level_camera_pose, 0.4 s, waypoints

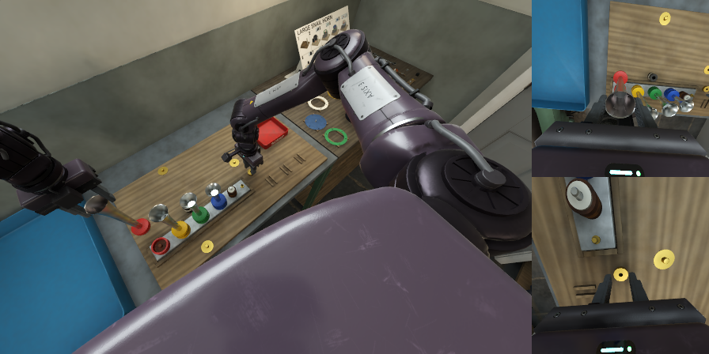R -62 691 436, -1 100 -1, -66 0 75, 31. L -404 451 182, 1 100 0, 74 0 67, 49. Camera 752, 0 87 50, 100 0 0
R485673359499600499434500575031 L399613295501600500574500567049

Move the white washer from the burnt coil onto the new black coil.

R479655349487598488434500575031 L387609304501600500574500567039
